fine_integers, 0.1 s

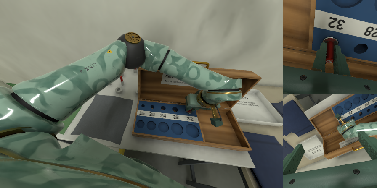R 295 -199 500, 12 1 -99, 0 100 1, 110. L 458 -106 66, 23 7 -97, -26 96 1, 15. Base. Head 23 52. Camera 147 29 478, 57 24 -78, 39 -92 0
29535,-19893,49984,-3,30184,95,11000,45759,-10579,6596,-3852,28751,608,1458,0,0,0,3982,9010

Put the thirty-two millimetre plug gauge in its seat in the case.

29517,-19899,49986,-5,30182,94,11000,45676,-10539,6646,-3854,28769,592,3358,-5,-1,-1,3969,9029
